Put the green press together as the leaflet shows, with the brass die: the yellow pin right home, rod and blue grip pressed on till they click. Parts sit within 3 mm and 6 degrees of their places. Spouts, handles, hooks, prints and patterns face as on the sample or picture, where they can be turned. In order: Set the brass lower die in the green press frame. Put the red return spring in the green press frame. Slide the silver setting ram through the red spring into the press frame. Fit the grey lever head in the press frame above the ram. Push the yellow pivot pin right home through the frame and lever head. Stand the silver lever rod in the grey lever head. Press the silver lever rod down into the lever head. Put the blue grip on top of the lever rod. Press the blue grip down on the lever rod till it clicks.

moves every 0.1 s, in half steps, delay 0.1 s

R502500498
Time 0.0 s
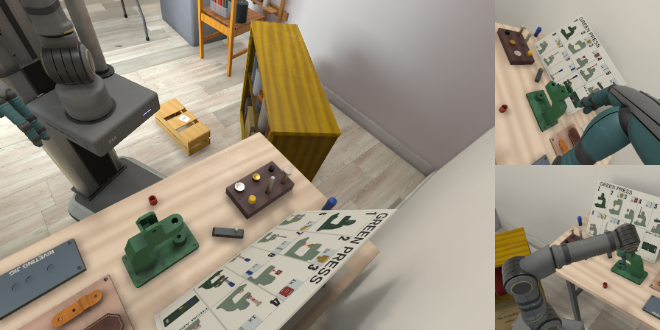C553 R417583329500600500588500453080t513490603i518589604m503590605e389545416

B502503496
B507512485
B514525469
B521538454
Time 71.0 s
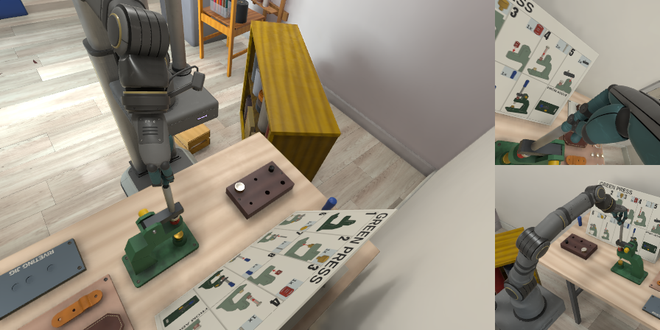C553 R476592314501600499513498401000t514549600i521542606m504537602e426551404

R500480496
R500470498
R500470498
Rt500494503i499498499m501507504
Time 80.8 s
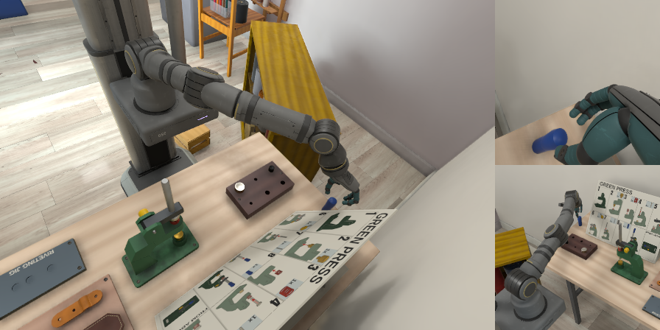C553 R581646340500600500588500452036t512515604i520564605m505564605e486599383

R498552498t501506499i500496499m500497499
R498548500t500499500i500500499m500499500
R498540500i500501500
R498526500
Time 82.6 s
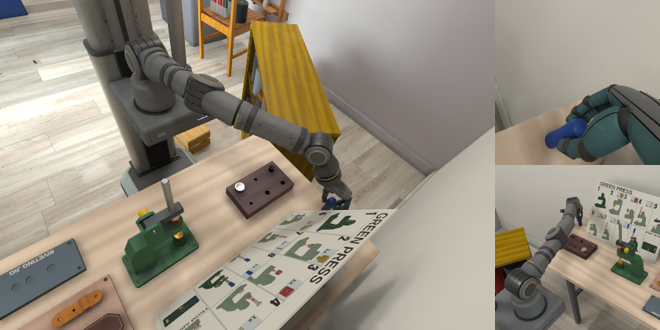C553 R581655340499600500588501453021t513522605i520555606m505556605e486602383

R498496498m500497499
R494486498500502500500i500496499m500496499
R488472496500504498500
R466456490500510498500
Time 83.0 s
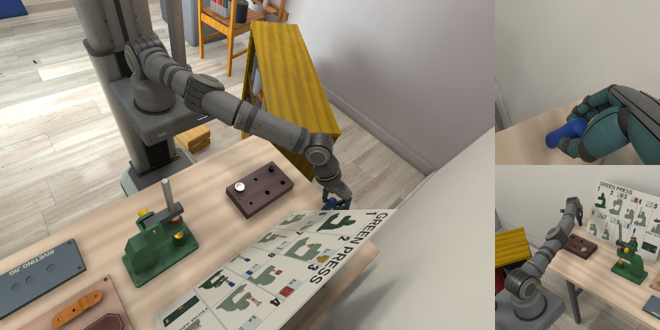C553 R581655340499600500588501453019t513524604i520555605m505556605e486602382

R442442483498516498500
R412428477500522500500
R392418473500528502500
R380412471500530502500e400392489
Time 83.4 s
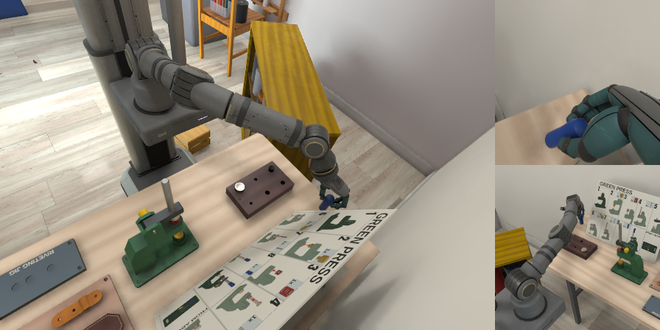C553 R573646337500600499584499445019t513523604i520554605m505556605e474589377

R378408469500532502500
R378406469500532500500
R380404469502532500500
R380402469502532500500
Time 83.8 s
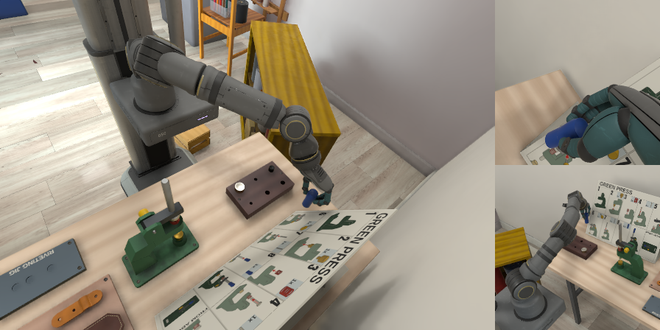C553 R557634333500600499575499434019t513523604i520554605m505555605e462577377

R382400469502532502500
R382398469500532502500
R384398469500532502500
R384398469500532500500
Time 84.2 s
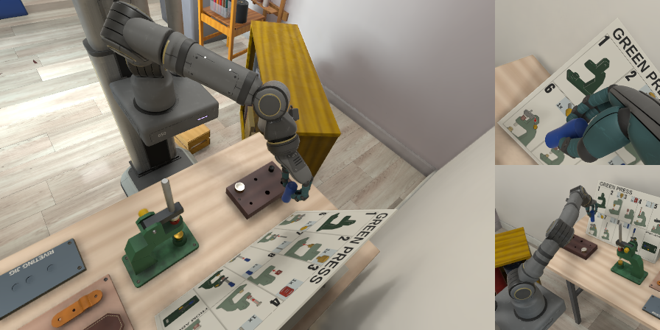C553 R536617327500600499561500421019t513523604i520554605m505555605e447564383

R384400471500532500500
R382402469500532500500
R382404469500532502500
R380406469500532502500
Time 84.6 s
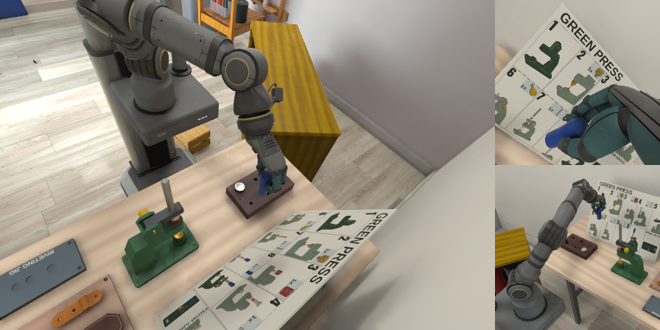C553 R518601323500600499546499411019t513523604i520554605m505555605e438557390

R378408469500532502500
R374414468500532500500
R372422468500532500500
R370434468500530500500
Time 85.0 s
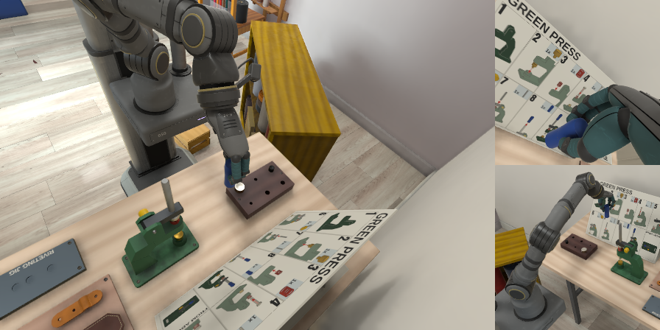C553 R500587318500600499531499405019t513523604i520554605m505555605e433554397

R372446468500530500500
R390466475500524502500t499507498
R414484479500520500500e486492520
R446496487
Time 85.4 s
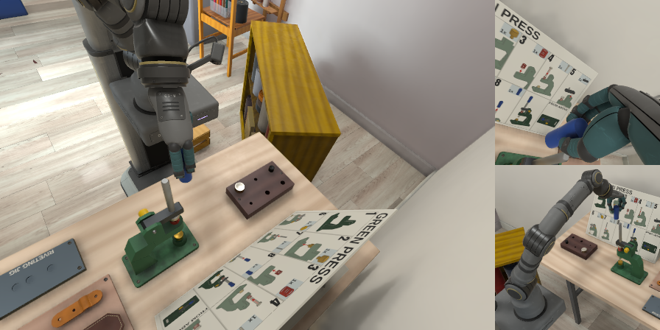C553 R483580314500600499517499402019t513523604i520554605m505555605e429552400

hold
hold
hold
Rt502507499
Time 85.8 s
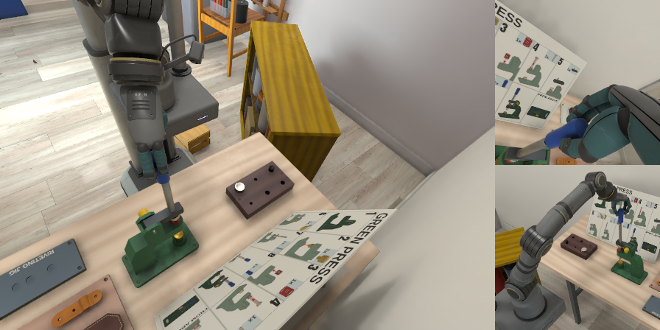C553 R476579312500600499512499401018t512524604i520554605m505556605e428552402

hold
hold
hold
hold
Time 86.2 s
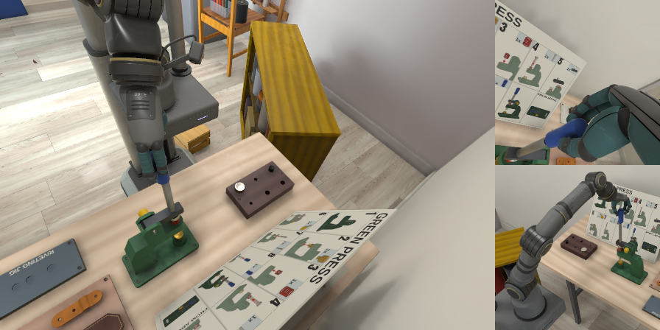C553 R476579312500600499512499401019t513524604i520554605m505556605e428552402

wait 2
R502504500502500502500
R504508502502500504500
R504512502
R502514500
